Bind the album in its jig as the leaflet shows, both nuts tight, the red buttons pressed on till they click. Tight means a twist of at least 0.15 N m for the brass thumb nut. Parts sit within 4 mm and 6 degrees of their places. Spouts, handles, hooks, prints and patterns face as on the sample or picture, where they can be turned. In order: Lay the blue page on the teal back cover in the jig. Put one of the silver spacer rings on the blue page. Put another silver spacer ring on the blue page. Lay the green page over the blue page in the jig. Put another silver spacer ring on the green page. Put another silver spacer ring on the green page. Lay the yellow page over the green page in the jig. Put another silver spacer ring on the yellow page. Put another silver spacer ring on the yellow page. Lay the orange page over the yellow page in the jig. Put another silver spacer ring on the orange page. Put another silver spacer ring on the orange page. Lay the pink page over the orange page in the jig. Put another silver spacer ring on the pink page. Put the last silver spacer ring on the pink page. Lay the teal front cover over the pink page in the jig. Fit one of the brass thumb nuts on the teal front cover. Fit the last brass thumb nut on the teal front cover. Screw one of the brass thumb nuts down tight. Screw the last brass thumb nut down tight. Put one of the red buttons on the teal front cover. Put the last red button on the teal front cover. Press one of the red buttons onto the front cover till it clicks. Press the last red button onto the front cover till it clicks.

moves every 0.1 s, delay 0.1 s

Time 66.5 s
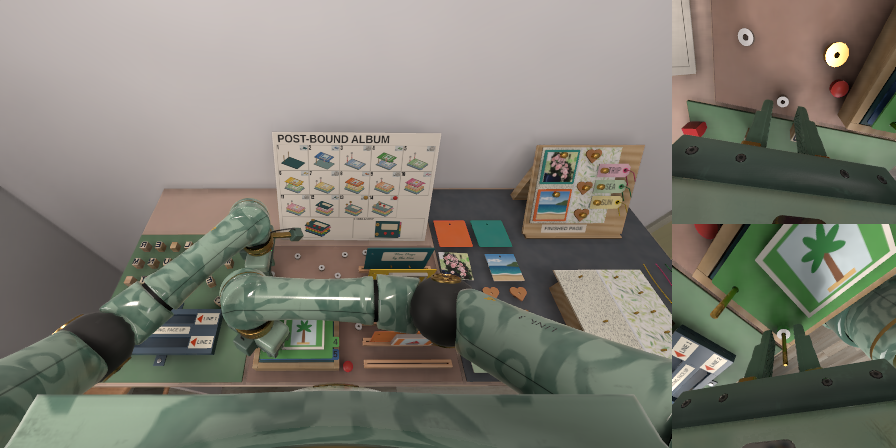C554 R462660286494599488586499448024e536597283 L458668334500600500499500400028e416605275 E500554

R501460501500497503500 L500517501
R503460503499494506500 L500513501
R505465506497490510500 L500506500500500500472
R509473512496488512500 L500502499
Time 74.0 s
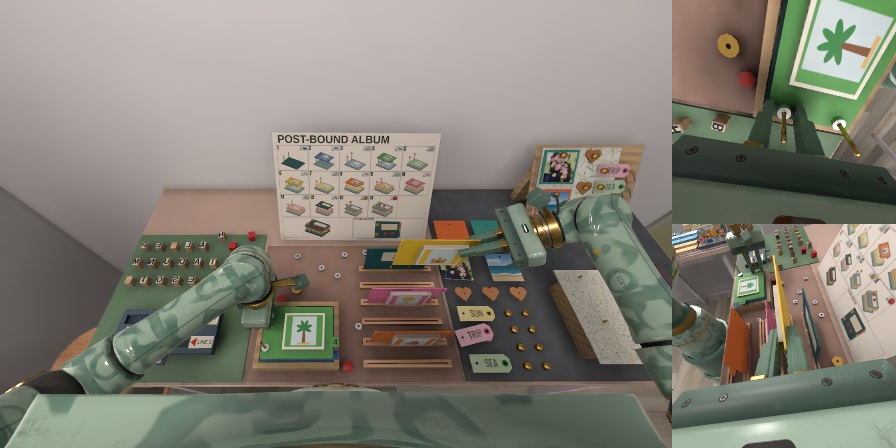C554 R562624322413550504502496600009e608599247 L462663304500600500499500400025e406609257 E500554

hold
R499497500498500499500 L500492499
R497494499494501499500 L500483499
R493491497489502498500 L500472500e498498505
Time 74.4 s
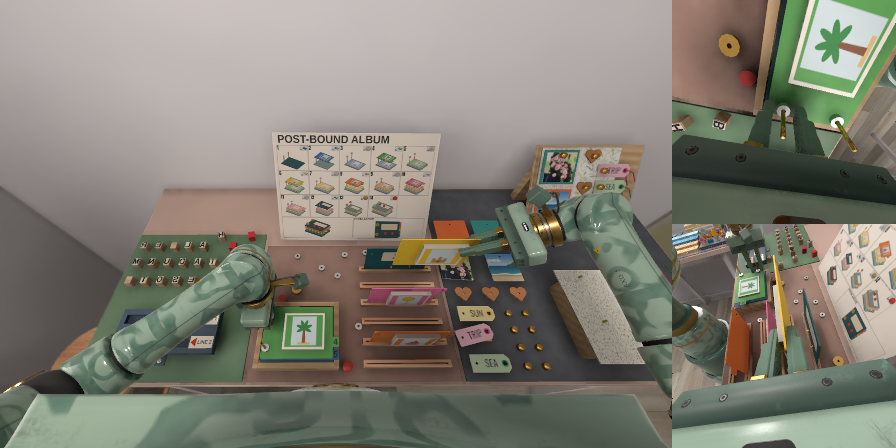C554 R561623322414551502503500600009e609598248 L462659303500600500499500400025e406608257 E500554

R488491494485502498500 L499467501e498497508
R482495492483503498500 L500475501
R477500490482503497500 L500487500
R474504489482503497500 L500494499
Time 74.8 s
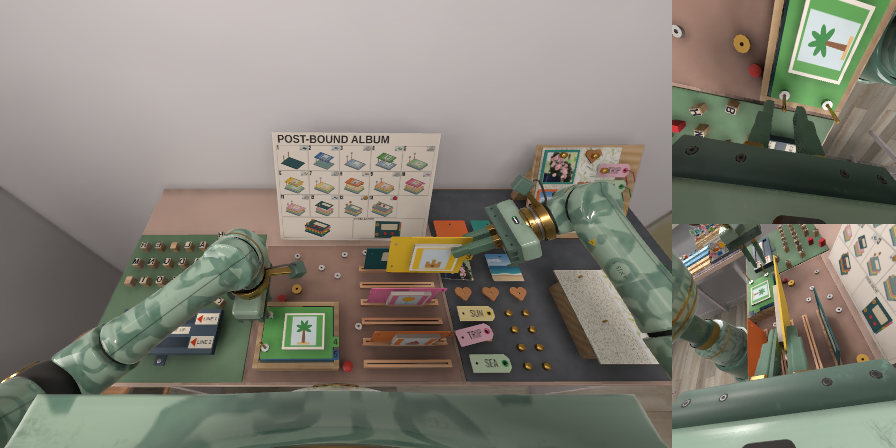C554 R555621320415553494507522597009e611595250 L462649304500600501499501400025e405607260 E500554

R473505488482503497500
R473505488482503497500
R473505488482503497500 L500500500
R473504488482503497500
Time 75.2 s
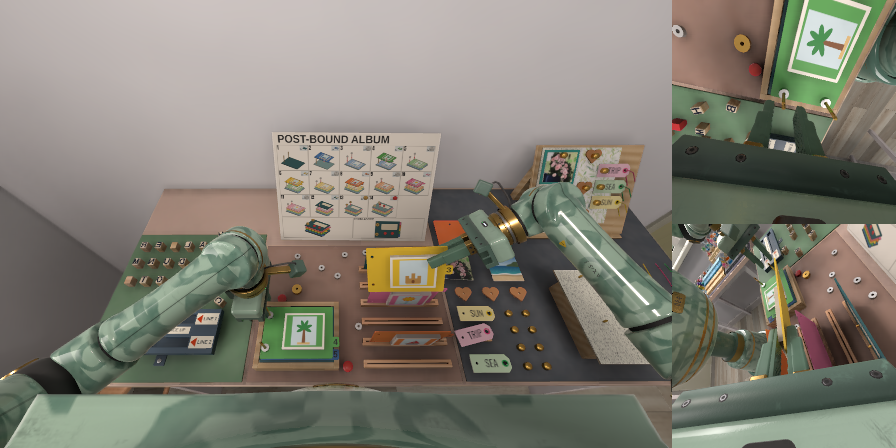C554 R542624314417553482513550586009e609595255 L462648303500600500499500400025e405607261 E500554

R473505488482503497500
R473505488482503498500e488507508
R473505488482503498500e487507508
R473504489482503497500e488505509
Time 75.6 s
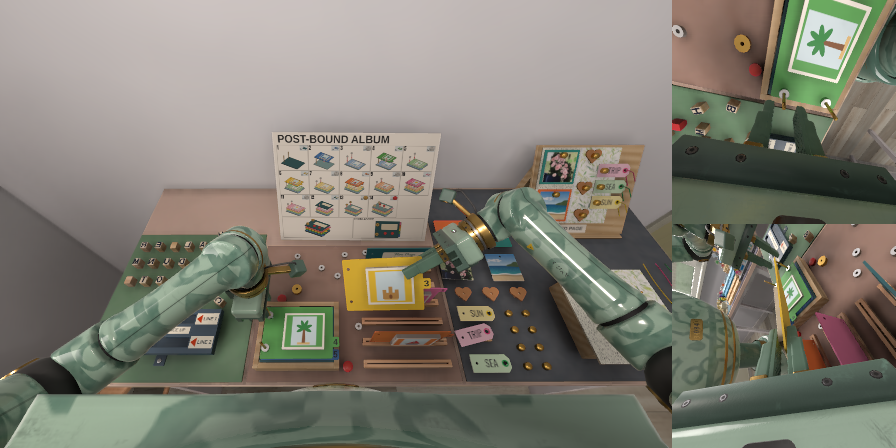C554 R531626310418550473518569570009e606597258 L462648303500600500499500400025e405607261 E500554

R473504489482503497500e487505509
R473504488482503497500e487506508 L501497499500500499500
R474505488482503497500e486506507 L503492499501500498500
R475506490482503497500 L509481498503500495500
